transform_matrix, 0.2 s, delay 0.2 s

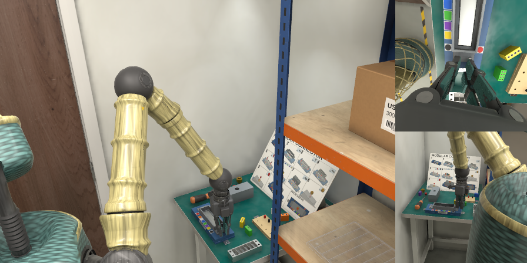R 482 -530 60, 1 -1 -100, 13 -99 1, 14. Camera -611 -378 1009, 90 -6 -43, -10 -99 -6
matrix: 0.992 0.128 0.007 0.482 0.128 -0.992 -0.008 -0.530 0.006 0.009 -1.000 0.060; gripper: 0.014

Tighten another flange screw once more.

matrix: 0.794 0.608 0.006 0.482 0.608 -0.794 -0.007 -0.527 0.001 0.009 -1.000 0.054
